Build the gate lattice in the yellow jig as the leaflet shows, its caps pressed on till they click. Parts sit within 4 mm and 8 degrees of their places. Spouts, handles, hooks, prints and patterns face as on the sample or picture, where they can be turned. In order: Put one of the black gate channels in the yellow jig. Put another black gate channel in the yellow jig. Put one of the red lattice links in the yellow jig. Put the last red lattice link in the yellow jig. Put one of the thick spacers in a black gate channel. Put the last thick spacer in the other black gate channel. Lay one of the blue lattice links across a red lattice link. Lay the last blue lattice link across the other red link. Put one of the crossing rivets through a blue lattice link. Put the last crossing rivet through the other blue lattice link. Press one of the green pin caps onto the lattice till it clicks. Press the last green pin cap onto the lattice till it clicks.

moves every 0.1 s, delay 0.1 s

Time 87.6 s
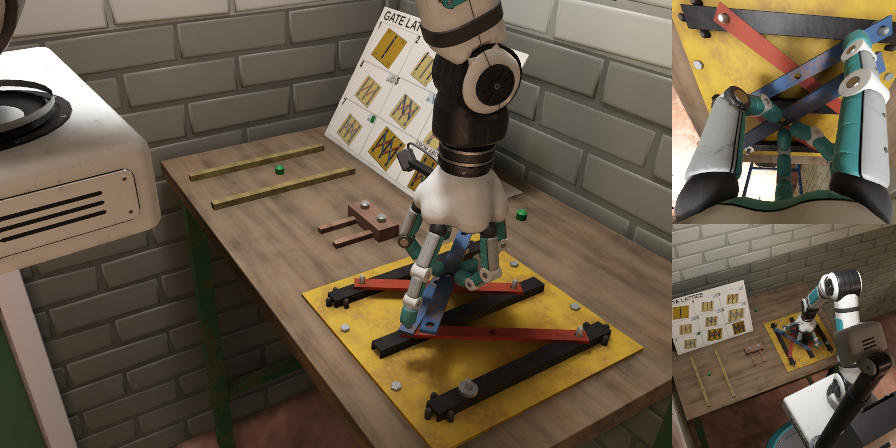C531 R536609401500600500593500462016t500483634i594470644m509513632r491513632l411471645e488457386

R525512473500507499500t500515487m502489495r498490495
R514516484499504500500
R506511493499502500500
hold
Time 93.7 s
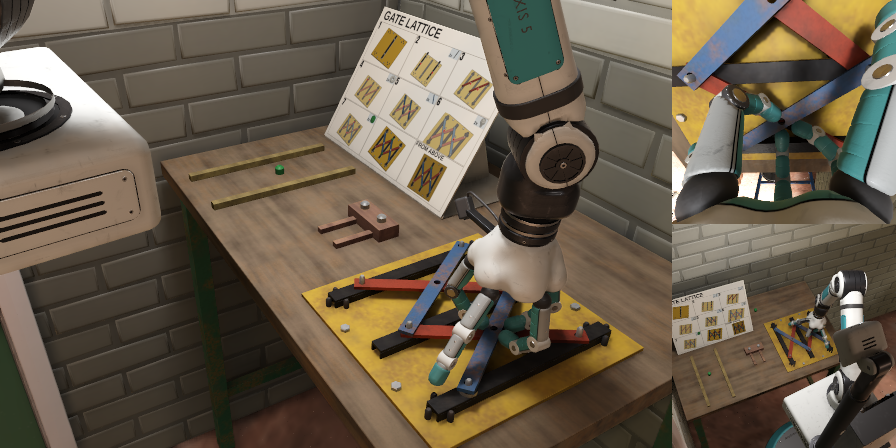C531 R546621391494600508589509455020t500481633i612464629m512513633r487513632l388464630e500469377

Rt500496500i501500500m503508500r499505501
R499499500t500501500m499502500r502502501
R499492500
R498483501
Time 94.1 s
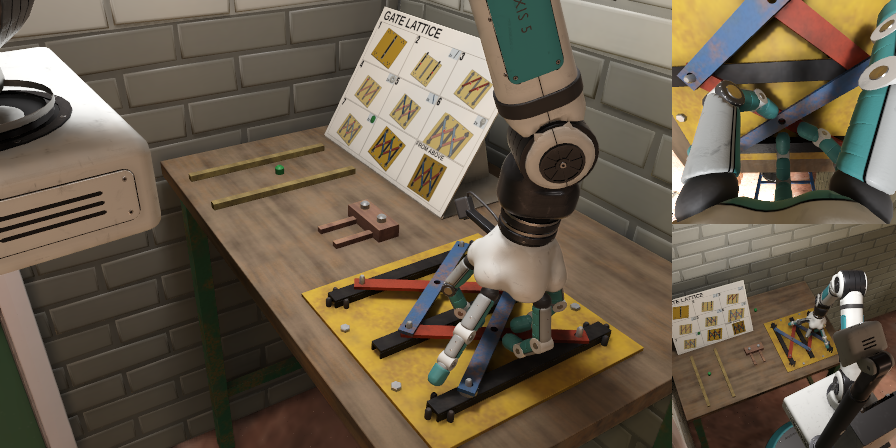C531 R546621391494600508589509455031t500476633i613463629m515519633r486518632l387463629e500469377

R493476512
R487474526499500500500
R482480539499499499500
R478489547499499499500
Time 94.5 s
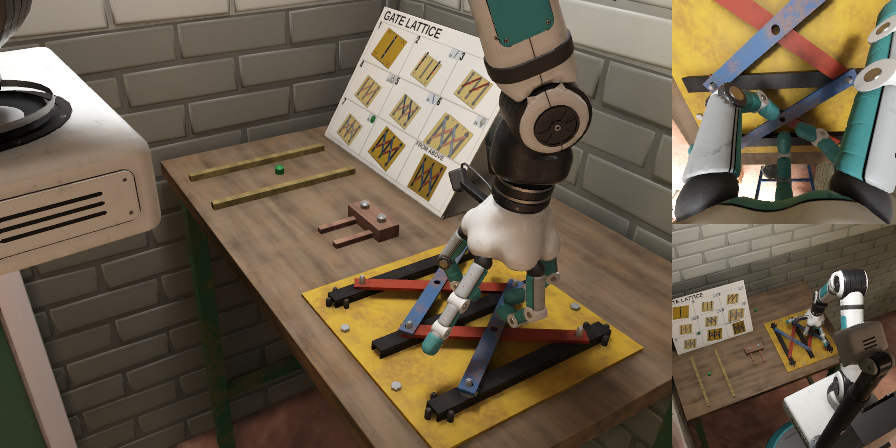C531 R542611398495600507589508455028t500478633i613464629m513518632r487518633l387464629e493461382

R476496550498499499500
R477498551498499499500
R476499550499499499500
R476499550499499499500
